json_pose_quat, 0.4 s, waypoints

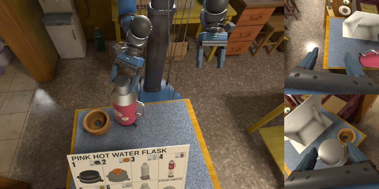R 462 -263 291, 49 -37 -79, -60 -80 0, 85. L 434 89 338, 64 -6 -77, -9 -100 1, 75. Base. Camera 873 -241 797, -57 8 -82, 11 99 2
{"right": {"position": [0.462, -0.263, 0.291], "rotation": [0.103, 0.897, -0.302, 0.308], "gripper": 0.085}, "left": {"position": [0.434, 0.089, 0.338], "rotation": [0.018, 0.940, -0.041, 0.339], "gripper": 0.075}, "base": [0.000, 0.000, 0.000]}

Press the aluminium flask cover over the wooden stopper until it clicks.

{"right": {"position": [0.459, -0.261, 0.297]}, "left": {"position": [0.435, 0.089, 0.337]}}
